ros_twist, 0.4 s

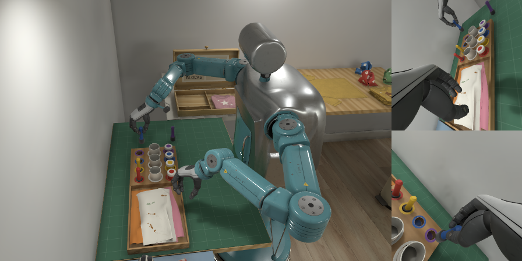R 566 -148 914, 1 -1 -100, 99 13 1, 7, tips 16 33 125, 21 53 125, 4 56 126. L 412 247 927, 12 13 -98, -71 71 0, 30, tips 15 -24 124, 21 -69 125, 4 -69 125. Base. Camera 517 932 1696, -15 -80 -59, -99 15 4

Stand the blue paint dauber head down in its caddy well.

right_twist: {linear: {x: 0.032, y: 0.136, z: -0.035}, angular: {x: 0.00, y: -0.01, z: 0.09}}
right_gripper: {position: 0.000}
right_thumb: {thumb_x: 0.000, thumb_y: 0.000, thumb_z: 0.000}
right_index: {index_x: 0.000, index_y: 0.000, index_z: 0.000}
right_middle: {middle_x: 0.000, middle_y: 0.000, middle_z: 0.000}
left_twist: {linear: {x: 0.000, y: 0.000, z: 0.000}, angular: {x: 0.00, y: 0.00, z: 0.00}}
left_gripper: {position: 0.029}
left_thumb: {thumb_x: 0.000, thumb_y: 0.000, thumb_z: 0.000}
left_index: {index_x: 0.000, index_y: 0.000, index_z: 0.000}
left_middle: {middle_x: 0.000, middle_y: 0.000, middle_z: 0.000}
cmd_vel: {linear: {x: 0.000, y: 0.000}, angular: {z: 0.000}}
